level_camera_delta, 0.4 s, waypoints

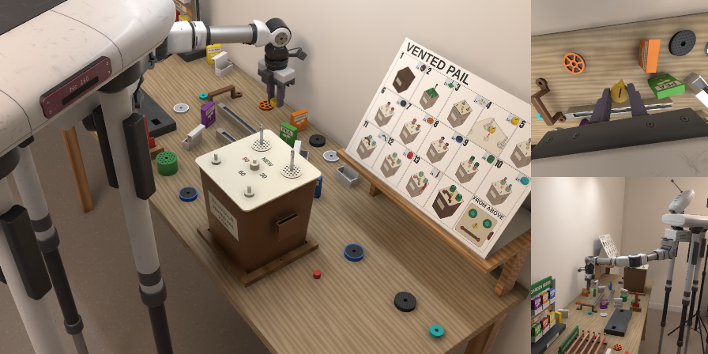R 44 1021 1540, 0 100 0, 67 0 -74, 29. Base. Camera 1117, 1 65 76, 100 -1 0

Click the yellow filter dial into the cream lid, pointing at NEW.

R488403397499494501471 B500500500
